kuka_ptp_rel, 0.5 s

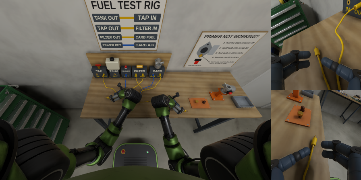R joints -16 -10 126 -45 -93 150, 392 -319 901, -18 -83 -53, -92 -5 39, 23, tips 0 -21 129, 12 19 131, -12 19 130. L joints -33 3 112 -44 -91 149, 488 173 903, 11 84 -53, 85 -36 -39, 22, tips 0 20 129, 12 -19 130, -12 -19 131. Torso joints 565. Base. Head 0 56. Camera 103 0 1558, 56 0 -83, 0 -100 0

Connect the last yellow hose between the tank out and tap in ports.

R: PTP_REL {A1 3.79, A2 -1.23, A3 -2.96, A4 0.50, A5 4.07, A6 1.56}
R: GRIP(22.9)
L: PTP_REL {A1 3.39, A2 0.45, A3 -4.57, A4 -0.84, A5 1.30, A6 4.21}
L: GRIP(22.5)
